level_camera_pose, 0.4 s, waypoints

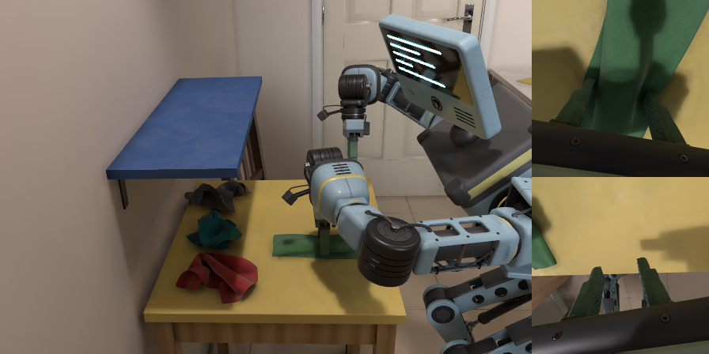R 214 607 1320, -3 95 -31, 6 31 95, 41. L 108 695 1061, -1 100 0, 2 0 100, 60. Base. Camera 715, -2 44 90, 100 5 0
R554652580497595469506531595041 L527674515499600500502500600060 B500500500

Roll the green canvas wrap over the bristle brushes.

R553652580497595468506532595041 L527676515499600500502500600060
